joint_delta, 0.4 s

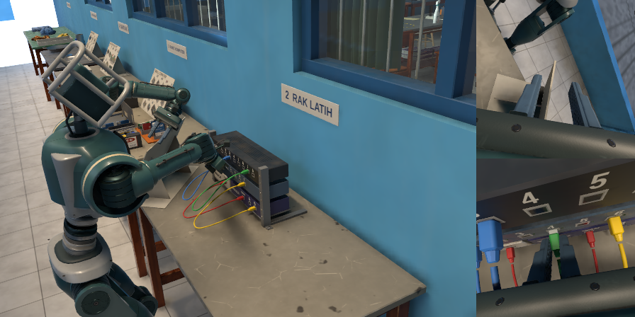R joints 92 -13 -115 60 68 -64 90, 583 110 917, 57 -4 -82, -8 -100 0, 12. L joints 121 48 -132 83 142 -115 -99, 363 313 1081, -74 -14 -66, -57 65 50, 39. Torso joints 409. Base. Camera -214 -1354 1742, 45 79 -41, 85 -52 -7

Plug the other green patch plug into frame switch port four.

R490492501457497513473488 L497498500495500499497500 B500500500
